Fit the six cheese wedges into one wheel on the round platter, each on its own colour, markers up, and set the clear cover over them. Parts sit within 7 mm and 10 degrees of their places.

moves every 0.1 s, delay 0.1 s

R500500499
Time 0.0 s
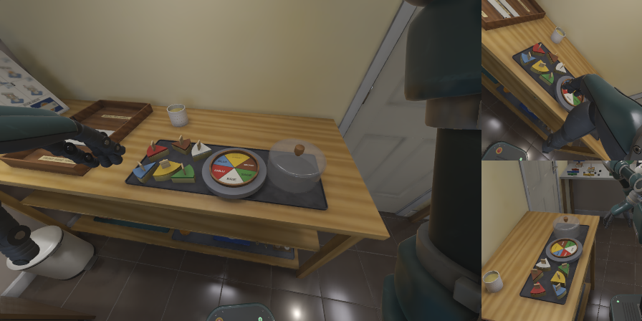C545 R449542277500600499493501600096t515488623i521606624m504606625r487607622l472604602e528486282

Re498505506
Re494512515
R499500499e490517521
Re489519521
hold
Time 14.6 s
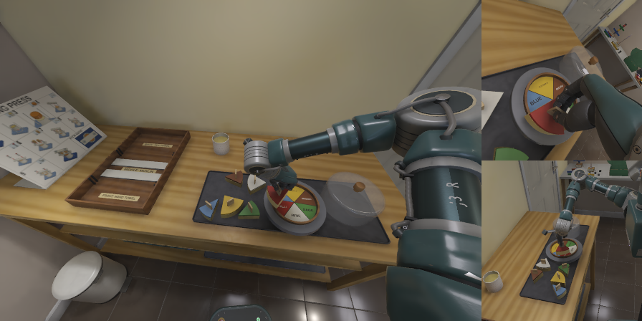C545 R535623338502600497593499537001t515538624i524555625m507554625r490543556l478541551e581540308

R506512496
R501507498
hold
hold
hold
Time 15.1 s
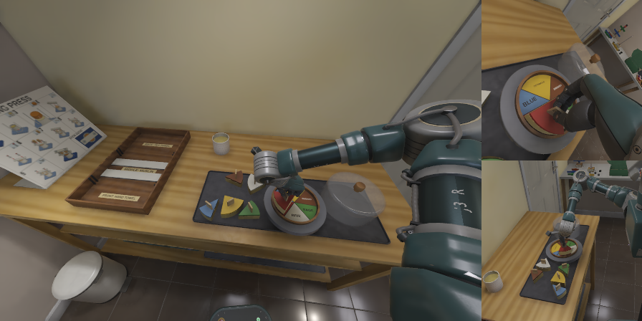C545 R541629336503600497593498537001t515538624i524555625m507554625r490543556l478541551e585543306

Rt502508498m499495498
R498499499
R497499499
hold
hold
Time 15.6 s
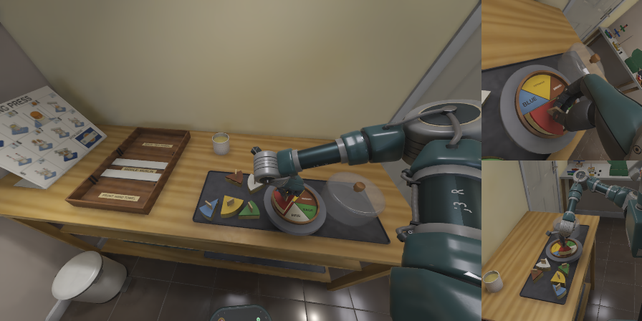C545 R540629336503600497593498537001t516538625i524555625m506554625r490543556l478541551e584543307

R499499499
hold
R499499499499500500500
R502499500498500502500
R505500501497501504500
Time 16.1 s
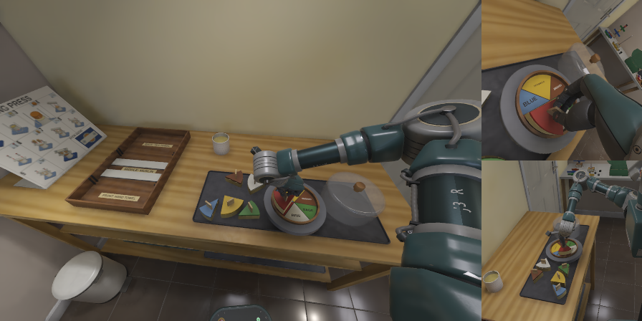C545 R540629336503600497593499537001t516538625i524555625m506554625r490543556l478541551e584543307

R506502501
R504503500t500509497
R501505499
R499507499
R498508499
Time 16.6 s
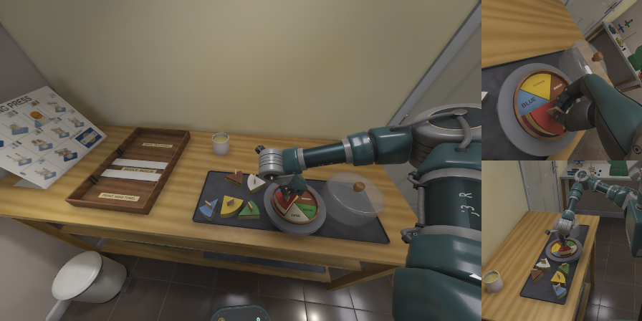C545 R542630336499600494593503537001t515538625i524555625m506554625r490543556l478541551e587544305

R497508498
R498507498
R499505498
R499502499
hold
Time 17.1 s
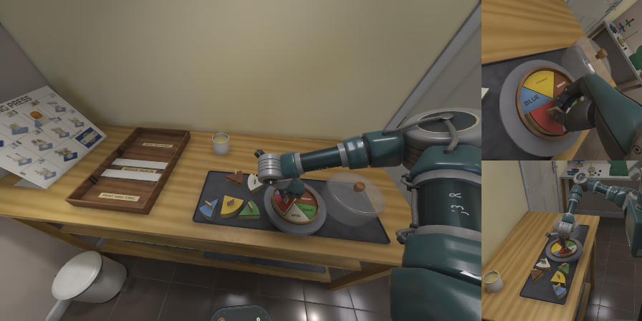C545 R542635336499600494593503537001t515538625i524555625m506554625r490543556l478541551e586546306

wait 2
Rt500504499i499498499m500498499
Rt499500500i500499500m500499500
Rt500499500i500501500m500501500
R499498498t500499500i500502500m500502500
Rt500498500i500503500m500503500
R499497499t500497500i500503500m500503500
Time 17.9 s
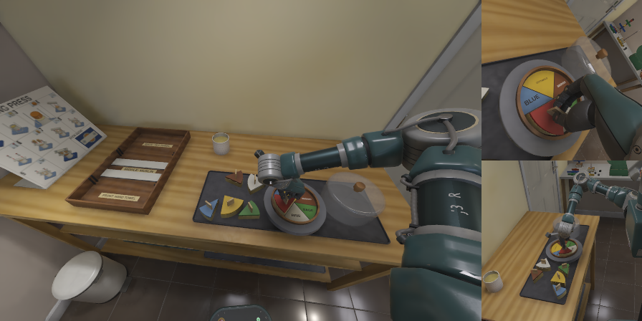C545 R542635336499600494593503537005t515536625i524557625m506556626r490543556l478541551e586546306

R499492499t500492500i500508500m500509500r500499504l500500502
R498485499500501500500t500492500i500508500m500509500l500499503
R496478499500503500500r500497504l501498506
R491475499500507499500r500499505
R484479498500514499500i500501500r500499505l500500503
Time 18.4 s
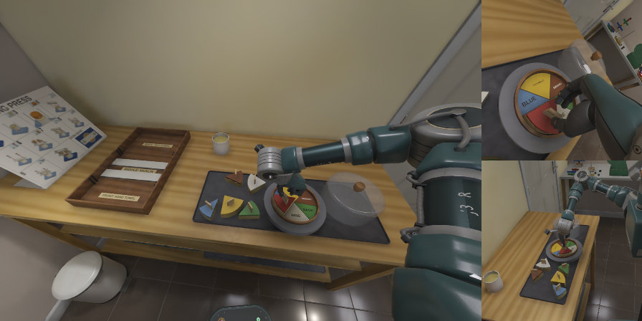C545 R541628336499600494594503534023t515527625i524566625m506566626r490540561l479540556e587543305

R477487498500521499500r500500504l500500502
R472496498500526498500l500500502
R470501498501528498500e467507518
R469504497501529498500r500500501e464501516
R469504497501530499500e463499514
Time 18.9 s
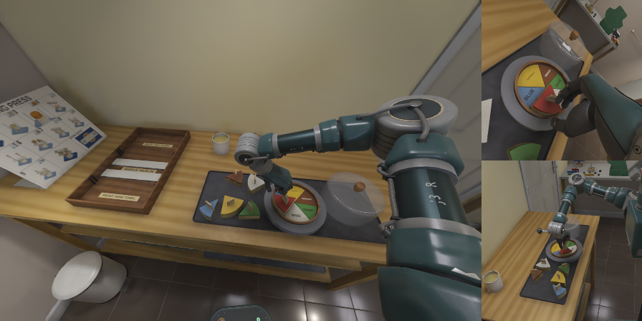C545 R529624336499600495600500493024t515527625i524567625m506566626r490540566l478540559e574543312

R469503497500530499500e469503511
R469503497500530499500e472511510
R469504497501529499500e476513508
R469504497501529499500e477513507
R469503497501529499500
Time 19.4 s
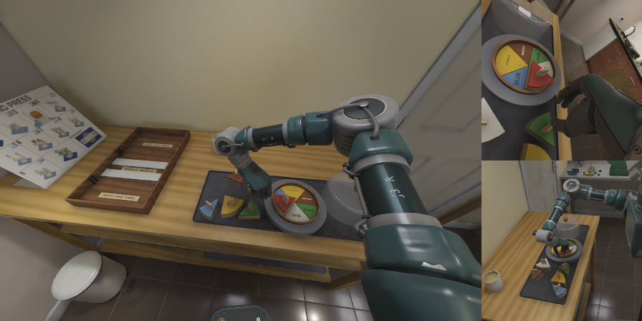C545 R513625335500600496582498442024t515527625i524567625m506566626r490540566l478540559e558546318

R469503497501530499500
R469504496501530499500
R469504496501529499500
R469503497501529500500
R469503497501530500500
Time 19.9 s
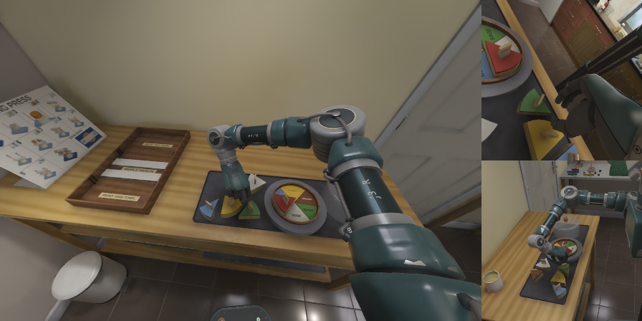C545 R497628334500600497540497409024t515527625i524567625m506566626r490540566l478540559e549552320

R469503497501530500500
R469504497501529499500
R469503497501529499500
R469503496501530500500
R469503496501530500500
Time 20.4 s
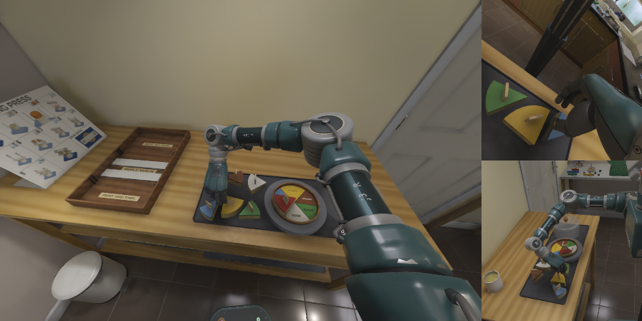C545 R481629333501600498487498401024t515527625i524567625m506566626r490540566l478540559e546556320

R470504497501529500500
R473507497502525500500
R478509497501520501500
R485509497501514501500
R492508498501508500500
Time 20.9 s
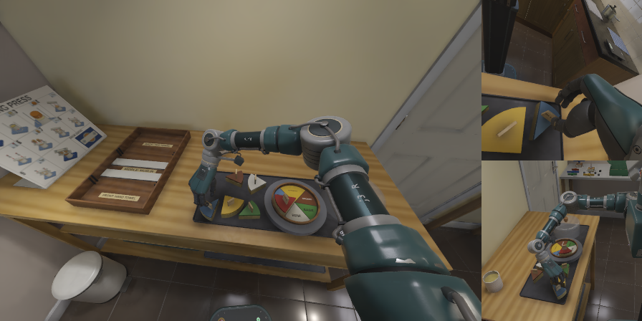C545 R468633332500600499446499416024t515527625i524567625m506566626r490540566l478540559e546558320

R497505499
hold
hold
hold
R500505498t500507499i500495500m500494499
R501511498
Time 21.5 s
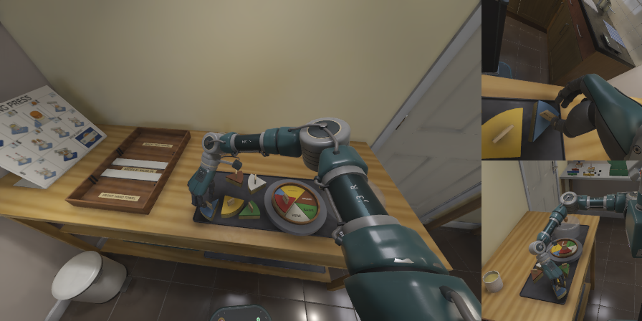C545 R467634332500600500442500419024t515527625i524566625m506566626r490540566l478540559e546559320

R501515498i500495500m500495500
R501515499500500501500t500504500i500495500m500496500
R500513498i500495500m500496500
R500509499t500503500i500495500m500495500
Rt500504500i500495500m500495500
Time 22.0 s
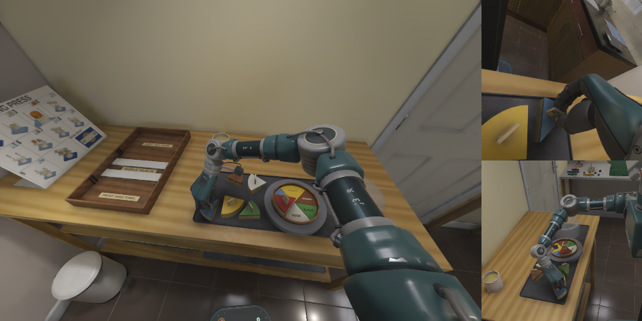C545 R468642332499600499442499419007t515535624i524558625m506557625r490540566l478540559e546563320

Rt500504500i500495500m500495500
Rt500499500i500496500m500497500
Rt500505498i499498499m500498499r500500499
Rt501512496i498496498m499496497r500500497l500500498
Rt502516494i498495497m499495496l501500497
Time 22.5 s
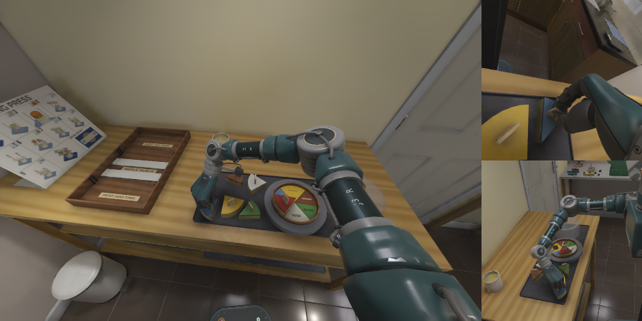C545 R468642332499600499442499419002t515536624i524554626m507554625r490540566l478540559e546564320

Rt502514495r500500497
Rt502514495i499493497m500493497r500500497l501501498
Rr500500497l500500498
Rr500500497l500500498
R499499498
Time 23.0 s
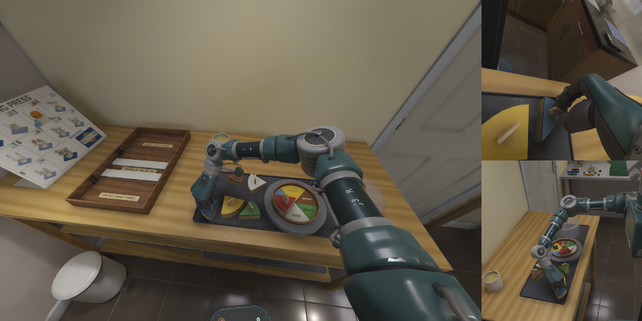C545 R468642332499600499442499419001t515538624i524554625m507554625r490540561l479540555e546564320

R499493498r500501497l500501498
R499485499
R499471499
R500461499500501500500t501513496r499501498l500501498
R506458501500504500500
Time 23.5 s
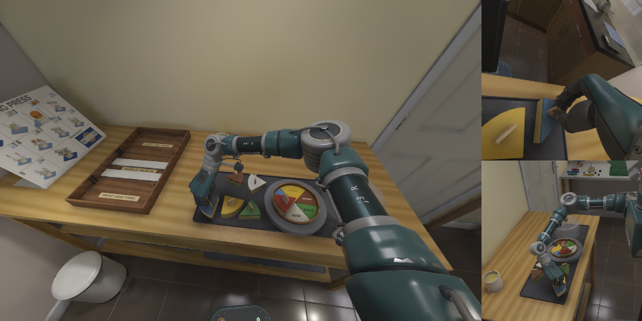C545 R467634332499600499442499419001t515538624i524554625m507554625r490541558l478541553e547560320

R515463503500509500500
R527474506500516500500r500502499
R538485508500522500500
R546494510499527500500
R549498510499529501500
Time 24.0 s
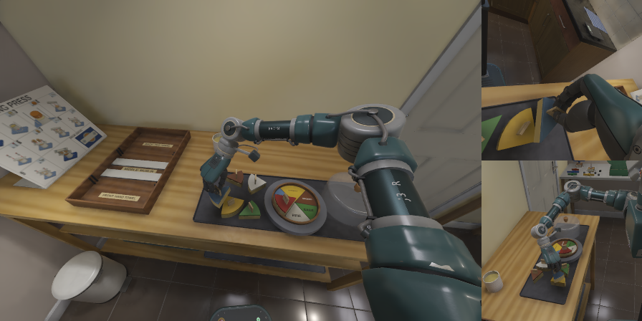C545 R481620335499600500423499437001t515538624i524554625m507554625r490543556l478542551e563550317

R549499510499529501500
R548499510499529500500
R548499511499529500500
R548499511499530500500
R549499511500530500500
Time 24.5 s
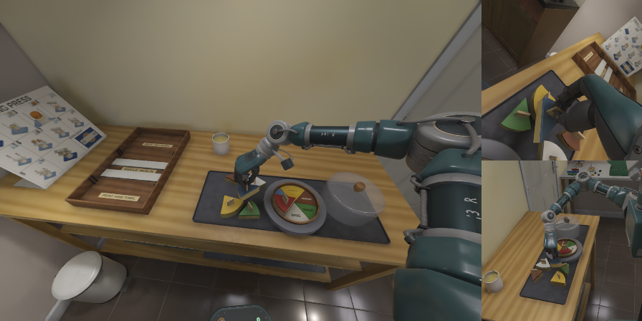C545 R506620342497600498401497485001t515538624i524554625m507554625r490543556l478542551e589546304

R549498511499529500500e533494467
R548499511499529500500e528493468
R547499511499528500500e526498468
R541502509499525500500e522505472
R534505507499521500500e516507479
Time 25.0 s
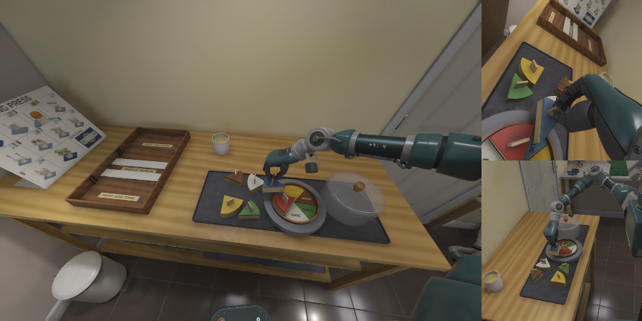C545 R532620348495600498407496537001t515538624i524554625m507554625r490543556l478542551e606543287

R522507504499514499500
R511507502500507499500
R503504500
R500501499
hold
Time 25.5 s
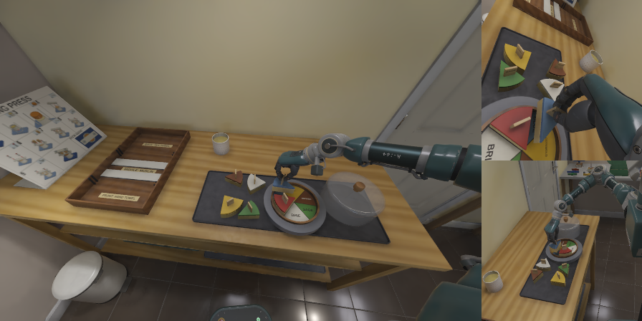C545 R540623350495600498415497553001t515538624i524554625m507554625r490543556l478542551e611545281

hold
R498505497501501499500
R497511496501502499500e501507500
R501513493501501499500e504512496
R506512492
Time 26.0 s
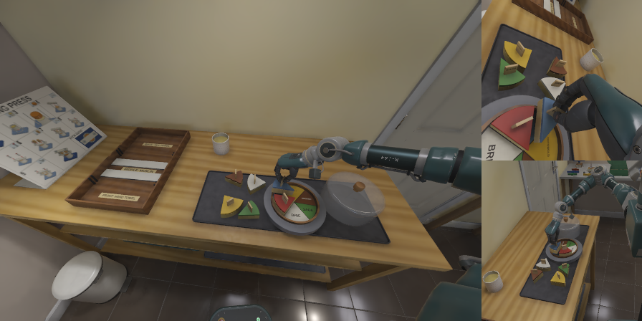C545 R540626350496600499416497554001t515538624i524554625m507554625r490543556l478542551e611546281

R508509493
R505506495
R501505497i499494498m499492496
R499506498
R498508498
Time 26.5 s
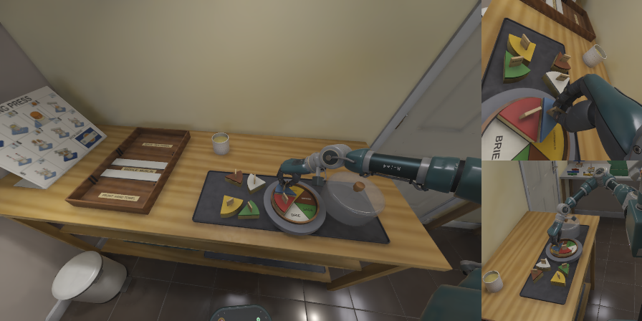C545 R543631348496600499416497554001t515538624i524554625m507554625r490543556l478542551e612550279

R498509499
R498507499
R498505499
hold
hold
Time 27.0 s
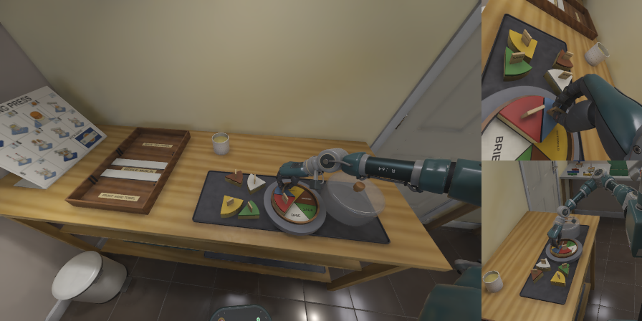C545 R543635348496600499416497554001t515538624i524554625m507554625r490543556l478542551e612551280

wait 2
Rt501507498i499497499m499496498
R499499498t500499500i500499500m500499500
Ri500501500m500501500
Rt500499500i500502500m500502500
R498498499t500499500i500503500m500503500
R498497499t500498500i500503500m500503500
R498491499t500492500i500508500m500509500r500498504l501498502
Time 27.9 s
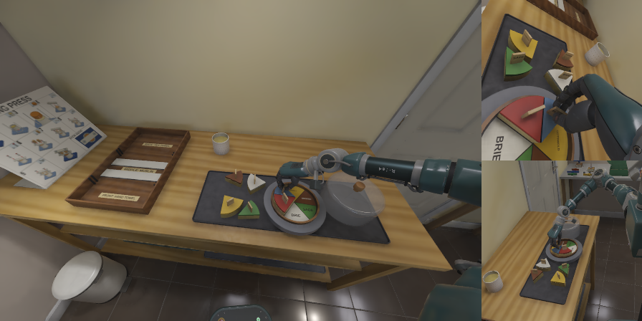C545 R543634348496600499416497554005t515536624i524557626m507556625r490543556l478542551e612551280

R498485499t500491500i500509500m500510500l501497503
R493478501500498500500t500494500r500498507l500498505
R487475505500496500500
R474481512501492499500i499501500m499501500l501499503
R463491517501489499500r500500502l501500502
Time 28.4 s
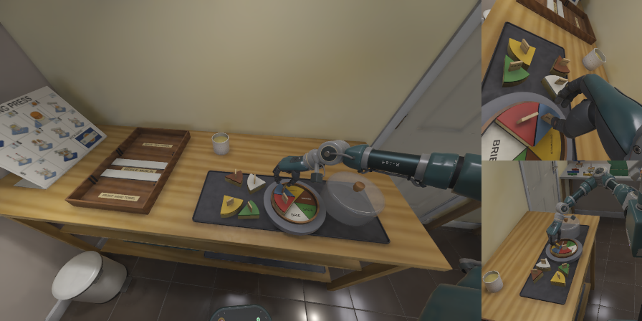C545 R540626349496600499414497551024t515527624i524566626m507567625r490540563l478539556e611549280

R454501520500486499500r500500502
R451505523501484499500r500500502l500500501
R450507523501484499500l500500502
R450507523501484500500r500500501
R450507523501484500500
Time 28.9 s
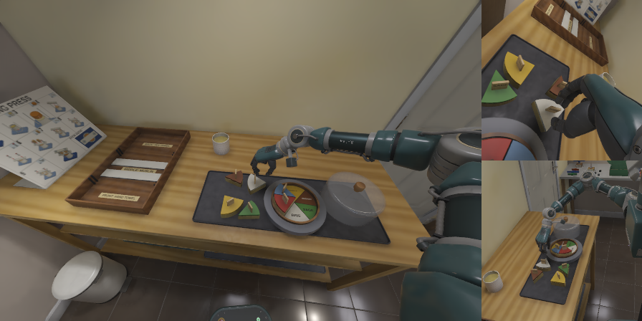C545 R518626360498600499404499528025t515527624i523567626m506567625r490540565l479538559e595550300

R451508522501484499500
R457510520501486499500
R465512516501489499500
R477511510501493500500
R487509504500496500500
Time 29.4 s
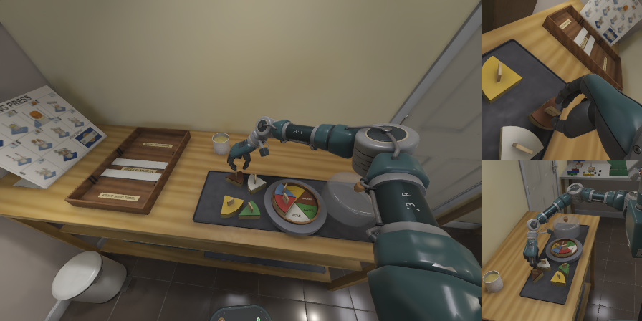C545 R496631371500600500400500502025t515527624i523567626m506567625r490540566l479539560e571559314

hold
R499501499
R499499499501500500500
hold
R499501499t500503500i500497500m500497500
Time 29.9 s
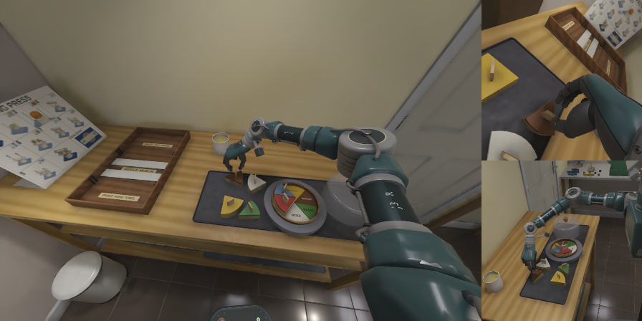C545 R493634373499600500400499499025t515527624i523567626m506567625r490540566l479539560e566562316

R499506498t500505500i500494500m500495500
R500511498t500505500m500495500
R500515498t500505500i500494500m500495500
R499516498501500500500t500505500i500494500m500495500
R499513498t500505500i500494500m500495500
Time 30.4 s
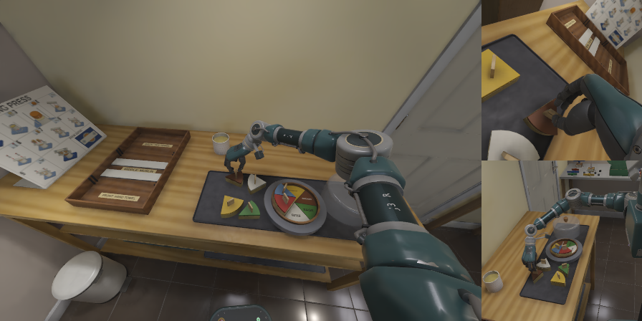C545 R493638373500600500400500499013t515533625i523560626m506561626r490540566l479539560e566564316

R499509498t500505500i500494500m500494500
Rt500505500i500494500m500494500
R499501499t500500499i500499499m500494499
Rt500505498i499496498m500499499
Rt501512496i499494497m500497497r500500498l500501498
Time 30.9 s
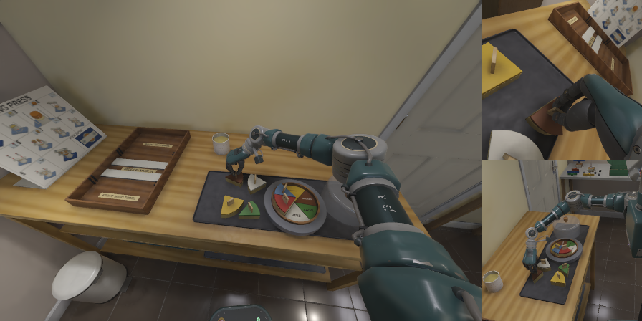C545 R493642373499600501400499499003t515536625i524554627m506554626r490540566l479539560e565567316

Rt501517494i498492497m500495497r500500497l501500497
Rr500500497l501501497
Ri498492497m499494497r500500497l501501497
Rt502514495r500500497
Rr500500497l500500498
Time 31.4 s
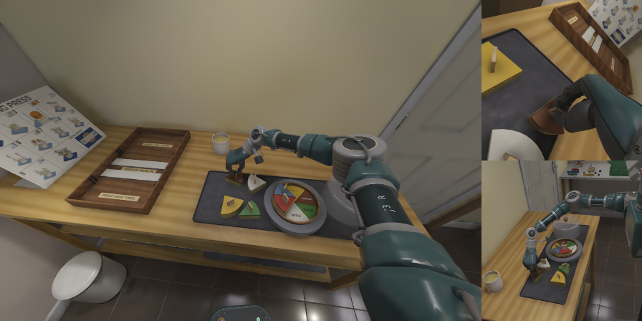C545 R493642373499600501400499499001t515538624i524554626m506554625r490541562l479540556e565567316

hold
R499498498r500501497l500500498
R499493498
R499485499
R499472499r499501498l500501498
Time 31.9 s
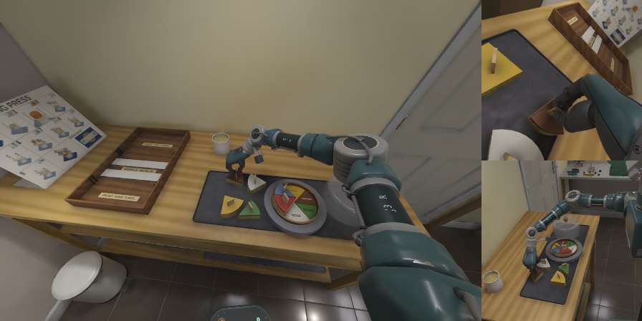C545 R493641373499600501400499499001t515538624i524553626m506554625r490541558l479540553e566566316

R499461498
R503454497
R508455495500499500500
R519464491499498500500
R530475488499497500500
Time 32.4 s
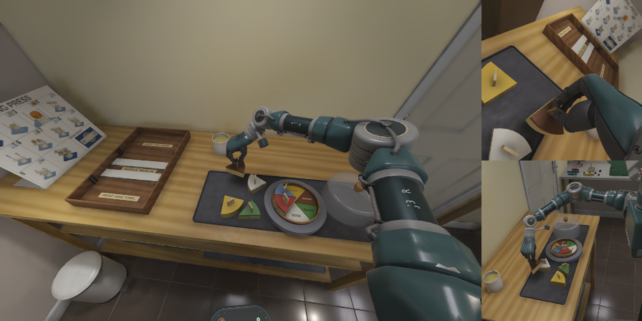C545 R495621372499600501400499497001t515538624i524553626m506554625r490542556l478541551e571555315

R541485484499497500500
R547491482499496501500
R549494480499496501500e535497478
R549495480499496500500
R549494480499495500500
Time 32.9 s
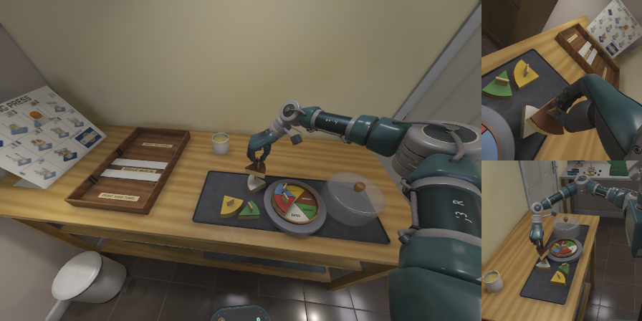C545 R518615363498600500400498491001t515538624i524553626m506554625r490542556l478541551e588552305

R549494481498495500500
R549494481498496500500
R549494481499496500500
R549494480499496501500
R549494480499495501500
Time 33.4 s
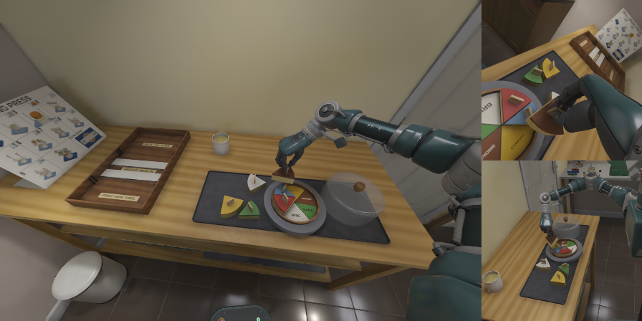C545 R544612354497600498401497483001t515538624i524553626m506554625r490542556l478541551e603552292

R548496481499495500500
R545499482499496500500
R536509485498497500500
R527520489499498500500
R514531493
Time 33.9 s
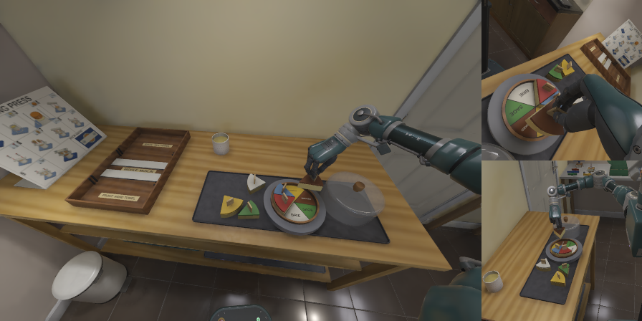C545 R567614346496600496403495477001t515538624i524553626m506554625r490542556l478541551e611554280

R505535496
R500529498499499500500e496506507
R499519499
R499508499
hold
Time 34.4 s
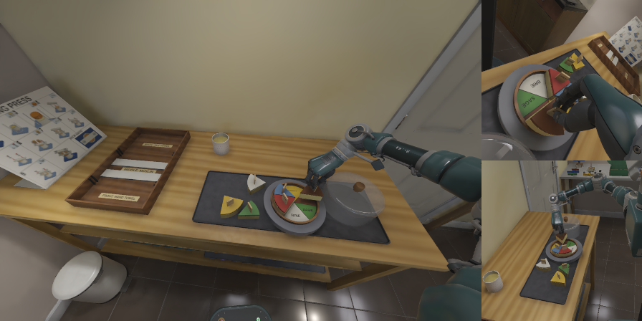C545 R570628345495600495403494475001t515538624i524553626m506554625r490542556l478541551e611558281

Rt503515495i498491497r500501499l500501500
hold
R498499499501500500500
R494501497502500499500
R491503495502500499500
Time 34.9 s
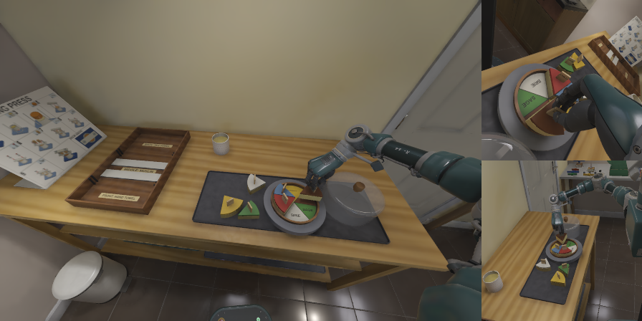C545 R570628345495600497403495475001t515538624i524553626m506554625r490543556l478542551e611558281

R491503495
R494503496
R497505498
R498507498
R499508498
